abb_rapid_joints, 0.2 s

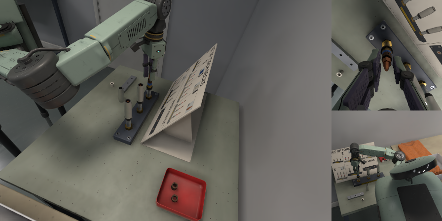R joints 15 105 -72 98 -72 105 -152, 612 290 151, 0 0 -100, 87 -49 -1, 21. Torso joints 619. Base. Camera 899 -192 526, -26 65 -71, 86 49 14
MoveAbsJ [14.6,105.3,-72.0,97.7,-71.5,104.9,-152.4], vmax, fine, tool0;
g_MoveTo 20.6;
Set_torso [618.6];
Set_base [0.0,0.0,0.0];

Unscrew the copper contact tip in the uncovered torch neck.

MoveAbsJ [15.5,107.8,-74.0,97.8,-69.6,102.3,-128.3], vmax, fine, tool0;
Set_base [-0.1,-0.1,0.0];
